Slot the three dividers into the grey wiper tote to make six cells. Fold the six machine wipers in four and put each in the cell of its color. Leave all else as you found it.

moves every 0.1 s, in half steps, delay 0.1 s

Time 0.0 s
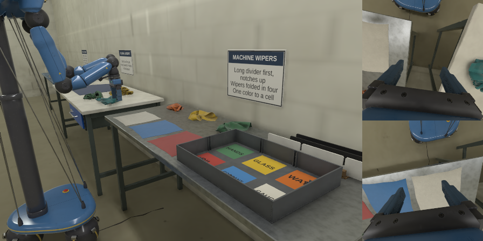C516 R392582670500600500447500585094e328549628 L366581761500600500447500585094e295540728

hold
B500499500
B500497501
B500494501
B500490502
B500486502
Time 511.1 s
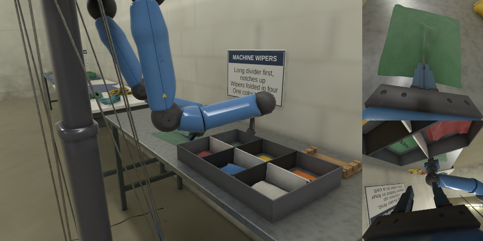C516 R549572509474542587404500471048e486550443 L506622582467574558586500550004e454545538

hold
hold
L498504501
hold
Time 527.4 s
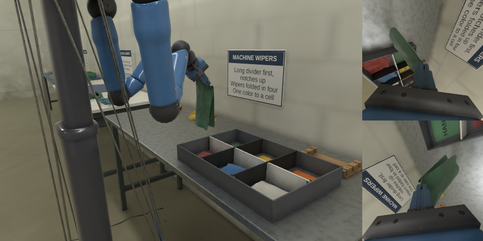C516 R528544554551571548430567474003e483548463 L515541575571570494567435535002e427550538

R504476479478490489500 L502494483487504487500
R507482474482492491500 L504494473491502492500
R511490463491496495500 L509496464495502494500
R516496453497500497500 L515500455
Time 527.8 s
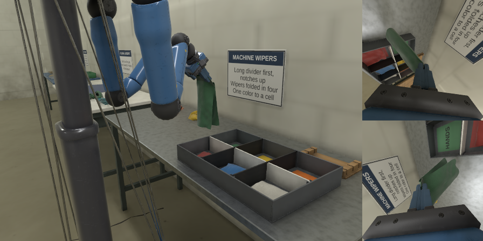C516 R529540549553574542437567462003e484548464 L517540570576564487563433538002e424551536

R517500448 L518502449502500499500
R517502448499502498500 L518502449
R515502455 L513502456
R512502464 L511502466
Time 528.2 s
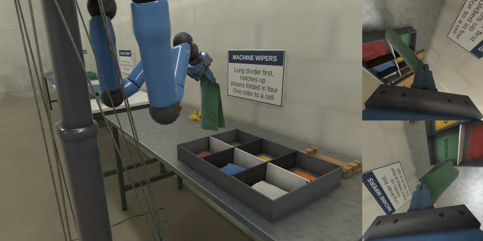C516 R533540538554573541437568462003e483550456 L520540559576564488563432538002e421551533

R510502474 L508502475500500497500
R508500481500500497500 L506502482
L502500490
R500500497
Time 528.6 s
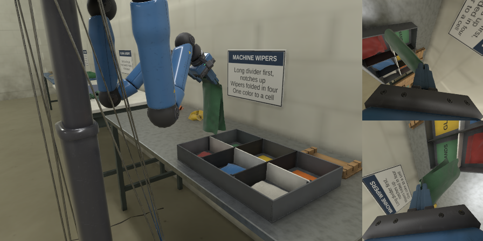C516 R535541534555573541438568462003e482550453 L522541555577563488562432538002e419551532

hold
L501500502
hold
hold
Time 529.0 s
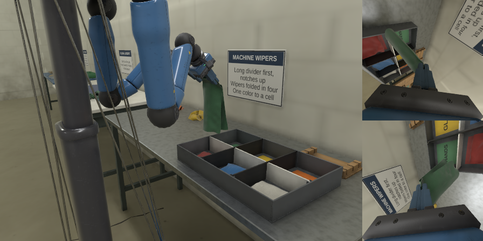C516 R535541534555573541438568462003e482550452 L522541555577563488562431538002e419551532

hold
hold
B498496500
B493488500
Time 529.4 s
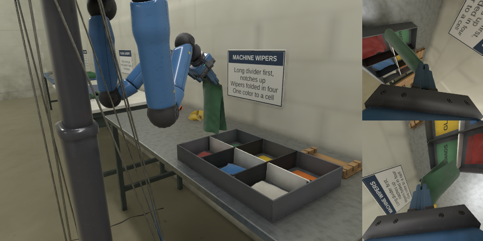C516 R535541533555573541438568462003e482550452 L522541555577563488562431538002e419551532

B486478499
B482471499
B480468499
B482470499
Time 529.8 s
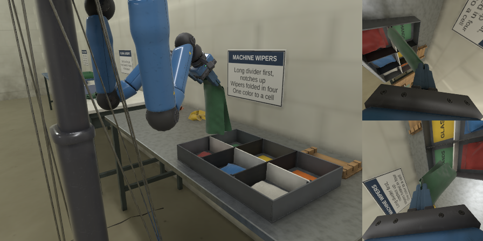C516 R535541522555573541438568462003e482550442 L522541544577563487562432538002e419551523

B486477499
B492487500
hold
hold
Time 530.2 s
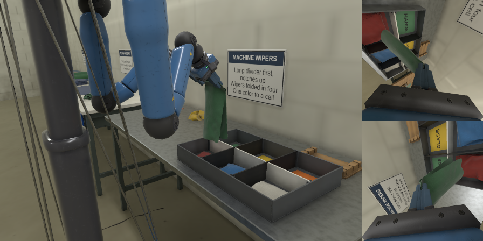C516 R535540509555572542438569463003e482550429 L522540531577563488562431537002e419551510

hold
hold
hold
hold
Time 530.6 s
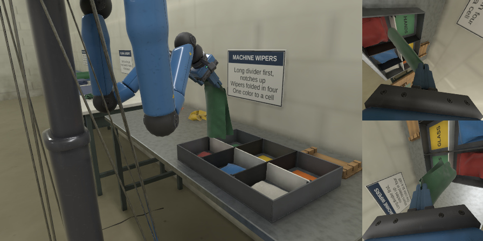C516 R535541512555573541438568462003e482550431 L522541534577563487562432538002e419551511

hold
hold
hold
hold
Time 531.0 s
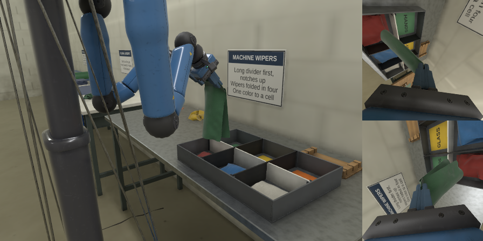C516 R535541511555573541438568462003e482550430 L522541532577563488562431538002e419551510

hold
hold
hold
hold
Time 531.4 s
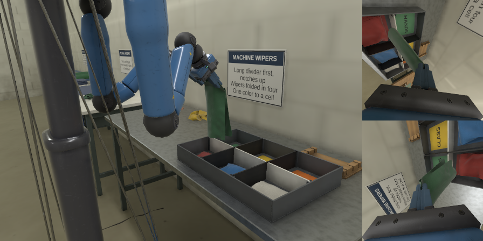C516 R535541511555573541438568462003e482550430 L522541533577563488562431538002e419551511

hold
hold
hold
hold
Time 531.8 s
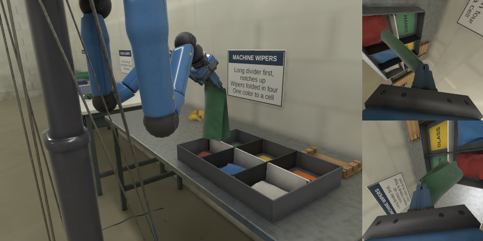C516 R535541511555573541438568462003e482550430 L522541533577563488562431538002e419551511

hold
hold
hold
hold
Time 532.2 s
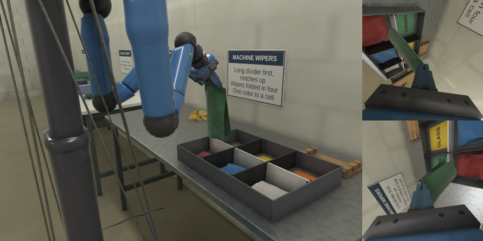C516 R535541511555573541438568462003e482550430 L522541533577563488562431538002e419551511

hold
hold
hold
hold
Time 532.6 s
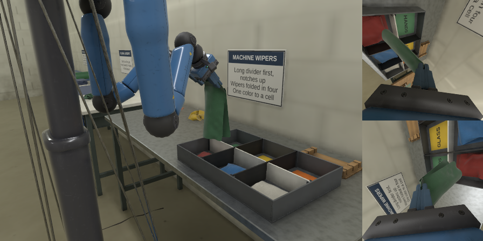C516 R535541511555573541438568462003e482550430 L522541533577563488562431538002e419551511

hold
hold
hold
hold
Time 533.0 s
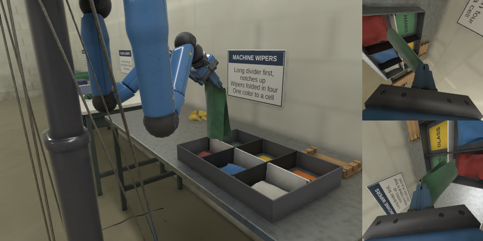C516 R535541511555573541438568462003e482550430 L522541533577563488562431538002e419551511

hold
hold
hold
hold
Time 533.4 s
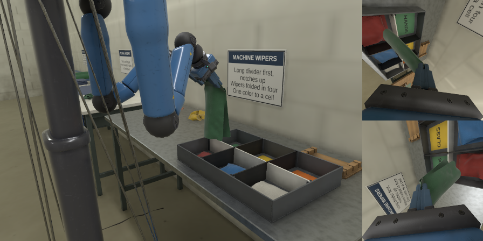C516 R535541511555573541438568462003e482550430 L522541533577563488562431538002e419551511

hold
hold
hold
hold
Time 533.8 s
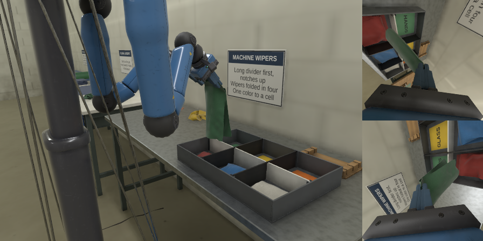C516 R535541511555573541438568462003e482550430 L522541533577563488562431538002e419551511

hold
hold
hold
hold
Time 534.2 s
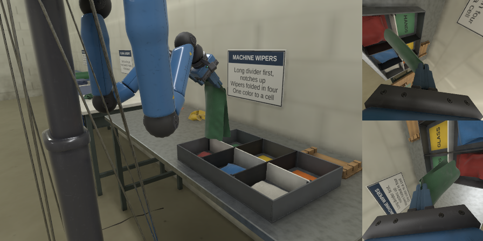C516 R535541511555573541438568462003e482550430 L522541533577563488562431538002e419551511

hold
R499504498 L499504498
R496512498 L496510498
R496518498498500501500 L496516498498500501500
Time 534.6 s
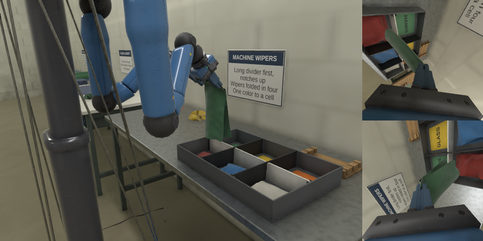C516 R535542511555573541438568462003e482550429 L522542532577563488562431538002e418551510

R495524497 L493520498
R495530497500500503500 L493526498500500503500
R493534498498500504500 L493530498498498504500
R497532500 L497530500
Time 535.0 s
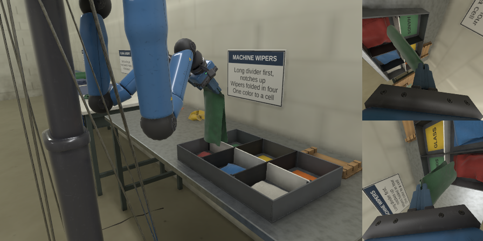C516 R533548511554574540436567462003e480551425 L520547532575564487564433539002e415550508

R501530502498500504500 L503528503498500504500
R511526507498500504500 L511524507498500504500
R519522510497500505500 L517520512497500505500
R525516515497500505500 L524518517497500505500
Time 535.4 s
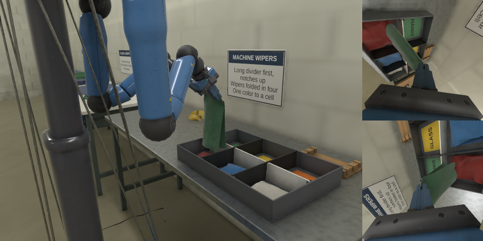C516 R535554512551577539434564461003e480551425 L522553533573567486566436540002e417551509

R528514519497498505500 L528516519498498507500
R529514517497498505500 L529514517498498507500
R529514517497500505500 L531512519497500505500
R529512517497500505500 L531512519497500505500
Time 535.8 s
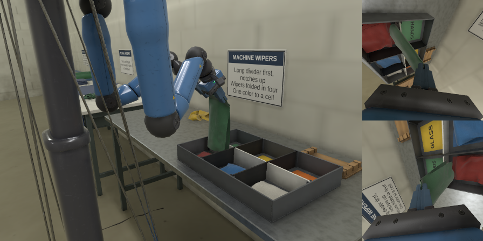C516 R542558516548580537432560459003e484550431 L529556537570570484569440541002e424551513

R529512517497500505500 L529514517498500507500
R528514519497500505500 L529514517498498507500
R528514519497500505500 L528514519497498505500
R528516516497500505500 L528516519497500505500
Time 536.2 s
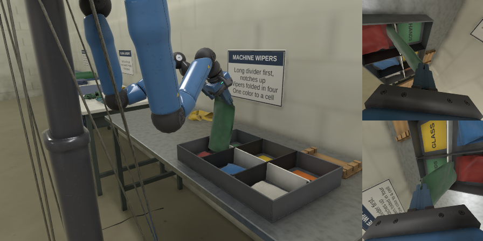C516 R549561520544583535429556457003e488549437 L536560541567572483571445543002e432550517

R528516516497500505500 L528518519498500507500
R527518517497500505500 L527520517498498507500
R525518515497500505500 L528520516498498504500
R525518515497500505500 L528518516498500504500
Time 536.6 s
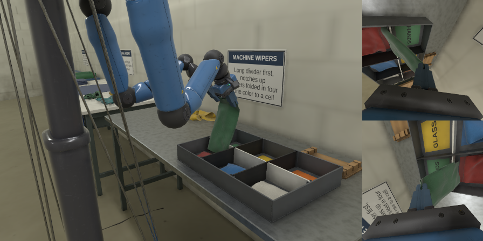C516 R555565524541585532427552456003e492547442 L542564545564575482573449545002e439549521

R525518515497500505500 L525518515498500507500
R525520515497500505500 L524520517498500507500
R525522515497500505500 L525522515497500505500
R524522514497500505500 L525524515497498505500
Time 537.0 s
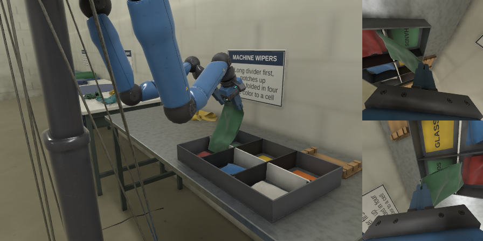C516 R560569527537588530425548454003e496545446 L547568548560577480576452545002e444547524

R523524512498500507500 L523524515498498507500
R521526514498500507500 L523526515498500507500
R521526514497500505500 L521528514498500507500
R520526512497500505500 L521526514498498507500
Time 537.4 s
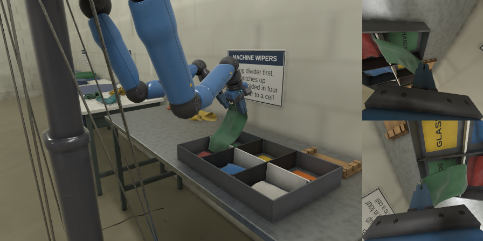C516 R566576530533590528422542453003e501542451 L553575552556580479578458547002e451544528

R520526512497500505500 L521526514497498505500
R520526512497500505500 L520530512497500505500
R519526510497500505500 L520530512499500506500
R518528509497500505500 L519530510499500506500
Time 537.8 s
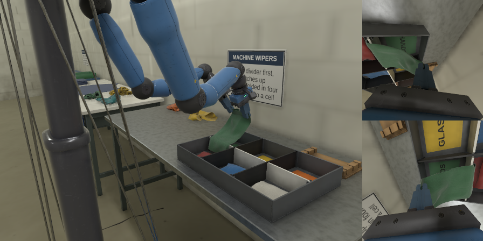C516 R570582533529592525421538452003e505539455 L558581555553582477579462548002e457542531

R516530510498500504500 L516530510498500504500
R516530510498500504500 L516532510498498504500
R515530509498500504500 L516532510498498504500
R516530510498500504500 L516530510498500504500
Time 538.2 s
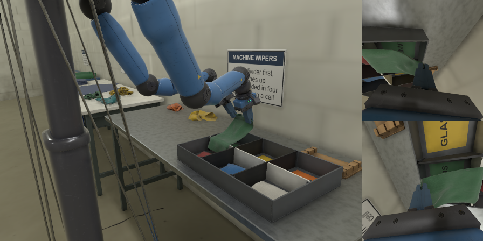C516 R573588535526594524420535452003e508537458 L562588557550583476580465549002e461539533

R518530509498500504500 L514532511499500506500
R519526510497500503500 L519530513
R520524512497500503500 L521526514500500503500
R524520514 L523520515499498506500
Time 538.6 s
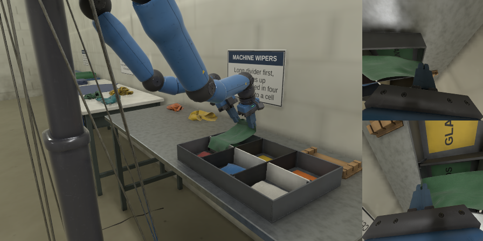C516 R578596538523595521419531451003e514531464 L566595560547585475581469549002e469534537

R525516515500500503500 L525516515
R524510514 L524512514
R521506514 L521508514501500502500
R515504509 L514504511
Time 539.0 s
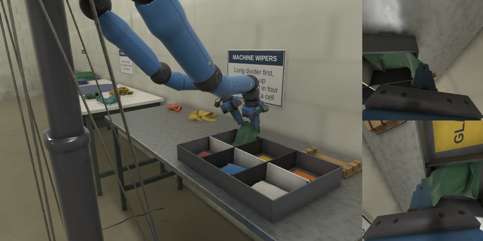C516 R583599541522595521418530451003e520524469 L572598563546586476582470549002e477526541

R509502505498500501500 L511502507
R504500502
hold
hold
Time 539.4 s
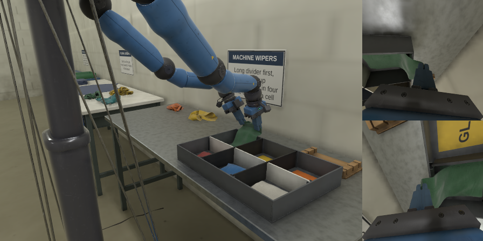C516 R585599542521595521418529451003e522521471 L573599564546586476582470549002e479524542

hold
hold
R500500500
R502500499
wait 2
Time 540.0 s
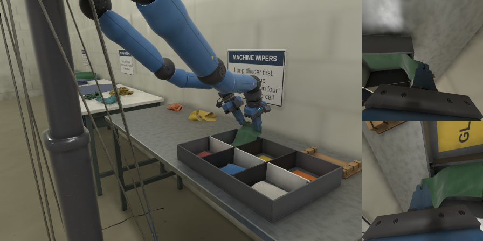C516 R585599542521595521418529451003e522521471 L573599564546586476582470549002e479524542

R493496495 L495498497501500504500
R487492490500504503500 L488496492503502507500
R480492485498506504500 L480492488506502508500
R475488482498506504500 L476490483508502509500
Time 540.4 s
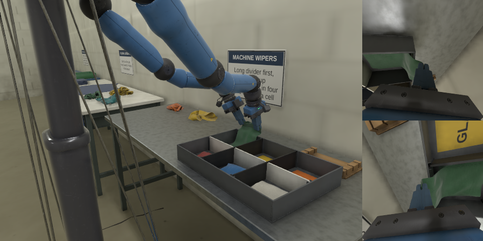C516 R583598541521596520417528452003e520524469 L572598563543588477583472548002e477527540

R471490480498508504500 L472492481509504511500
R472494479497508505500 L472494481507504512500
R474498480 L474498480506502511500
R474500480 L475502482505500506500
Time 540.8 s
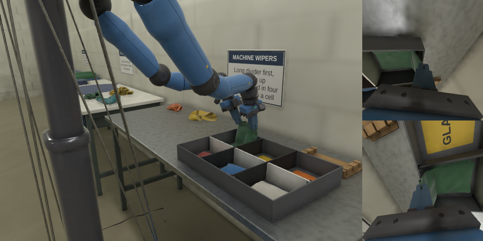C516 R577597536519597517414525456003e515530464 L566597559535592481586476545002e473531536

R474504480500500503500 L473506483507500505500
R472508481 L473506483507498505500
R472510481500500503500 L473510483504498505500
R475512482 L473514483504498505500
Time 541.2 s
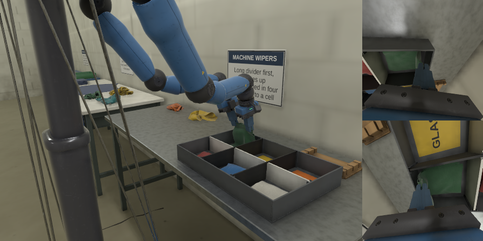C516 R571598532517597517413523456003e510535460 L560598555532594485587477544002e467536531

R476516483497500503500 L475516482502500506500
R476518483497500503500 L476518483502500506500
R477520485498500504500 L477522485502500506500
R477520485498500504500 L479522486
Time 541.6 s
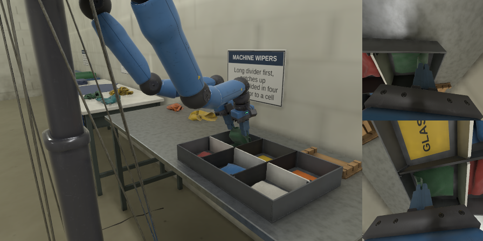C516 R566602529516597516413521456003e507538456 L555602551528595487587480544002e464539528

R479522484498500504500 L477522488501498504500
R480524485 L479522486501498504500
R480524488498500504500 L479524486499500506500
R481524490 L480526488
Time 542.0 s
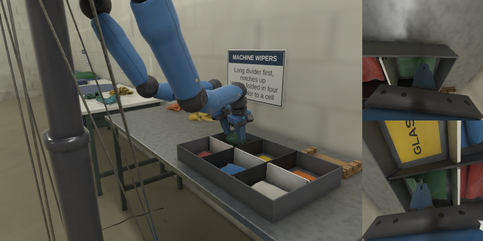C516 R561607526513598515412518455003e505540454 L550607548526596488588482545002e460541527

R485520491498500504500 L485522491500500503500
R489514493 L489516493500500503500
R495506497 L495508497498500501500
R497502497 L497502500
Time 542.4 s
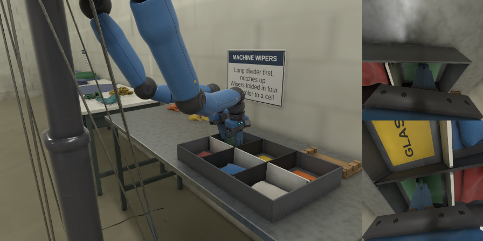C516 R558611524511598514412516455003e504541453 L547611546524596487588485545002e459542526

hold
hold
R500500500
R500504500 L500504500
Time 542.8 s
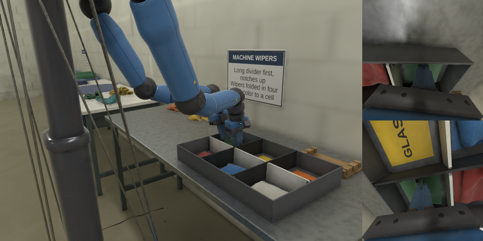C516 R558611524511598514412516455003e504541453 L547611546524596487588485545002e459542526

R499506498 L499508498
R499508498498500501500 L497510500
R499510498 L497510500500500503500
R499510498 L497510500
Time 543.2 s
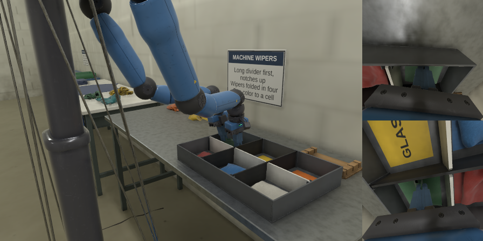C516 R558613524510599513412515455003e504540453 L547613546524596487588485545002e459542526

R497510497 L497510500
R497510497 L497510500
R497510500498500501500 L497512497
R497510500 L497512497
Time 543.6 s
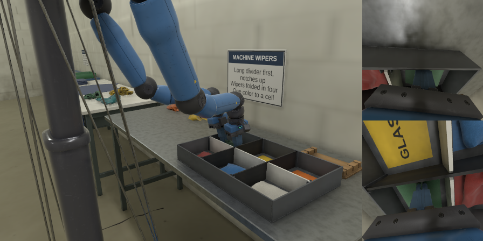C516 R557616523510599513412515455003e504540453 L546615546523596486588486545002e460541526

R499508498 L497510500
R499506498 L498506501500502503500
hold
L500500500500500500500
